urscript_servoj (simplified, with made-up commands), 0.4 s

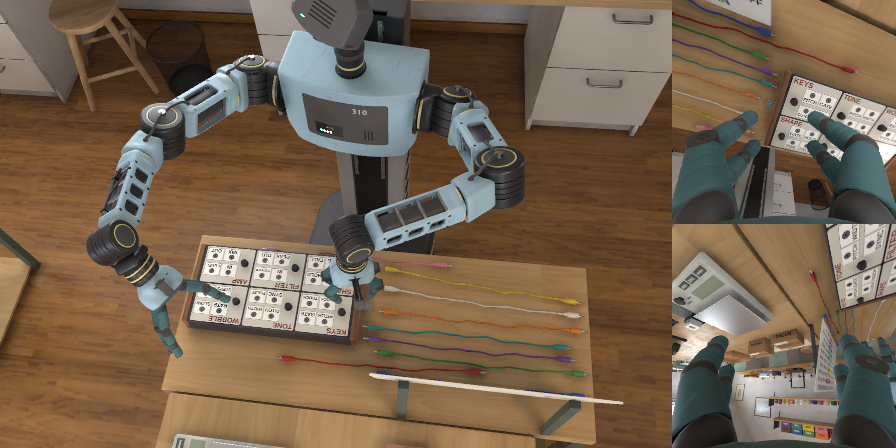R joints 111 27 -102 43 137 -76 -143, 663 -149 276, 26 62 -74, -93 38 0, 112, tips 19 -66 131, 19 66 131, -19 66 131, -19 -66 131. L joints 118 30 -104 87 -65 90 -11, 497 109 200, 1 -5 -100, 42 -91 5, 51, tips 19 32 131, 19 -35 132, -19 -35 132, -19 35 132. Torso joints 646. Base. Camera 965 296 1383, -45 -19 -87, -26 96 -8
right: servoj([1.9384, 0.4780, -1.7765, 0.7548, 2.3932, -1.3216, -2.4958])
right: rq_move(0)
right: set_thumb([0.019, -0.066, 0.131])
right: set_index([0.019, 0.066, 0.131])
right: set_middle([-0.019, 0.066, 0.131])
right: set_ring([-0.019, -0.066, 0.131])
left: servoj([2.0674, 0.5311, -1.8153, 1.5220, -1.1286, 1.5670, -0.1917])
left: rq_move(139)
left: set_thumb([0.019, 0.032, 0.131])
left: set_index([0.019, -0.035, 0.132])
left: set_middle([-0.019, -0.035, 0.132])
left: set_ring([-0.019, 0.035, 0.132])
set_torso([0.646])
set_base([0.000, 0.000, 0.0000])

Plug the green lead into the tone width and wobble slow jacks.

left: servoj([2.0896, 0.8487, -1.9077, 1.6373, -1.1954, 1.5549, -0.0964])
left: rq_move(182)
left: set_thumb([0.019, 0.026, 0.130])
left: set_index([0.019, -0.025, 0.130])
left: set_middle([-0.019, -0.025, 0.130])
left: set_ring([-0.019, 0.026, 0.130])
set_base([0.000, 0.000, 0.0001])
